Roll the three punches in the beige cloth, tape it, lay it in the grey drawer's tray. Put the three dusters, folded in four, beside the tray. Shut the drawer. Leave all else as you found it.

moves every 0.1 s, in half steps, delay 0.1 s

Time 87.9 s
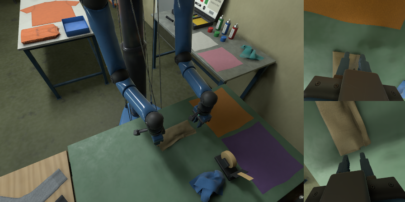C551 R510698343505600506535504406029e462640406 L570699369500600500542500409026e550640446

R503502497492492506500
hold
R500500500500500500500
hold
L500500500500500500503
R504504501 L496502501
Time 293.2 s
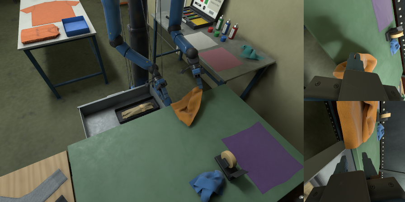C551 R530707424538544418518410460040e442645502 L586688430530569435474440424002e547646545

R525516500492500497500 L520514511489476521500
R525514502494500498500 L520514511490476522500
R520512503496500499500 L516510508492480518500
R515508501496500499500 L511508504494486513500
R506504500
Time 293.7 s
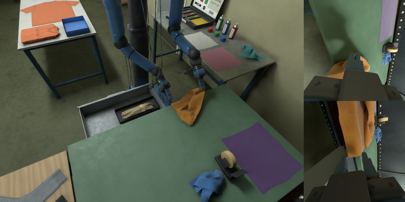C551 R536711424539538416516407466040e451646498 L591691432530569435502431428002e547646546

L501500503499498502500
hold
hold
hold
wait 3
R500502500501500498512
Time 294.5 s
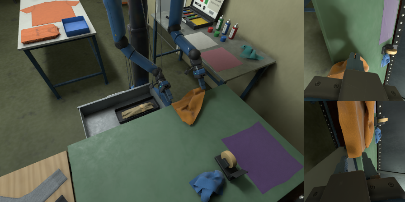C551 R537712424539537416516407466040e452646498 L591692433530569435504431428002e547646546

R503506499
R506512494500500500522
R509514486
R511514479
R513508473
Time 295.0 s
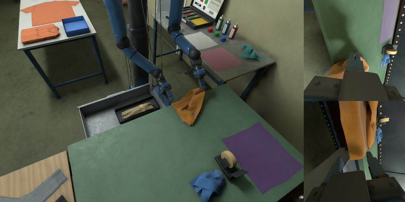C551 R538714422539537416515407466062e455646497 L591692433530569435504431428002e547646546

R514504471
R512500477
R508500484
R503500492
hold
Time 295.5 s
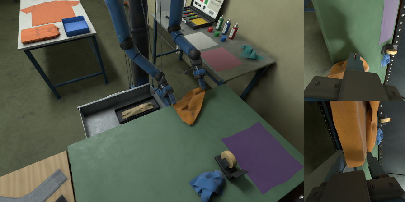C551 R541715415539537416515407466062e461645493 L591692433530569435504431428002e547646546

hold
hold
R503500492
R504500487
R505500485
R504500487
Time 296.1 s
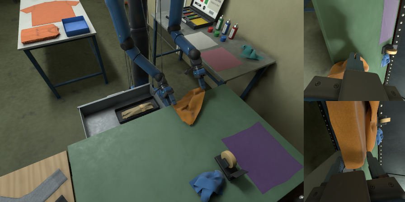C551 R542715413539537416515407466062e462645492 L591692433530569435504431428002e547646546

R503496492
R501490498
R499490504
R496492507500500500497
R494492511
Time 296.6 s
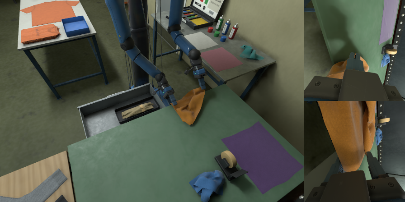C551 R542714412539537416515407466062e463645492 L591692433530569435504431428002e547646546

R494492513
R496494513
R494494513500500500490
R494492513
R494492513500500500491
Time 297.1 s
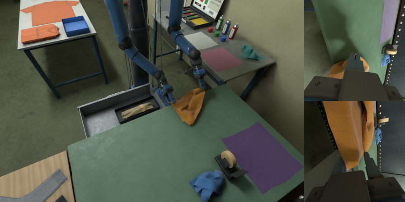C551 R541712416539538416515407466048e459645494 L591692433530569435504431428002e547646546

R494494513
R494492511500500500492
R496490511
R497490509500500500491
R496488507
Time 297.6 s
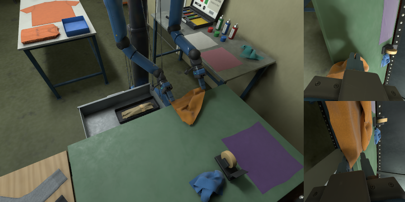C551 R539710419539538416516407466025e455646496 L591692433530569435504431428002e547646546

R496488505
hold
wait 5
R500498500500500500493
R501498498500500500488
hold
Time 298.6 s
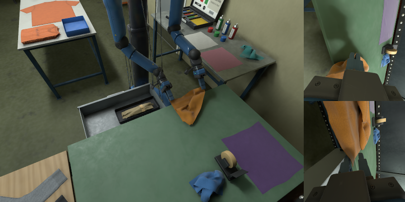C551 R539708420539538416516407466022e453646497 L591692433530569435504431428002e547646546

R503500497500500500478
R503502499
R500504500
hold
hold
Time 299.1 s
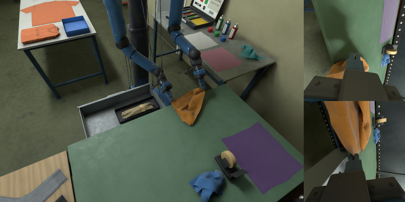C551 R539709419539538416516407466002e453646497 L591692433530569435504431428002e547646546

hold
R499490496504500501500 L502498501497498503500
R501480492508500503500 L504496501494496504500
R502468488511500506500 L507494504492492506500
R501458484513500506500 L508492507489490507500
R503454480515500507500 L509490510489490509500
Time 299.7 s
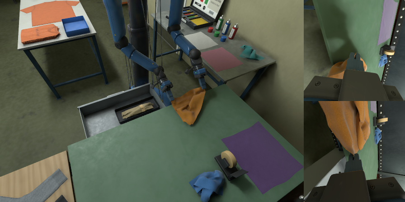C551 R539705418538543418518410461002e452646498 L592691433530568433509428431002e546646547

R503454480515500507500 L510490508489490509500
R504456482515500507500 L508492507489488509500
R504456482515500507500 L508492507489488509500
R504454482515500507500 L511488506491490508500
R502454482515500507500 L510480501494492506500
